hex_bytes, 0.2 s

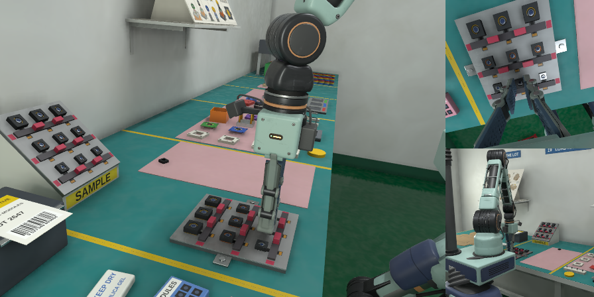R 98 294 492, -1 100 0, 31 0 95, 17. Base. Camera 330, 3 34 94, 100 -8 0

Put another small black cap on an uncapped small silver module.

800801836800800800EAD800800800
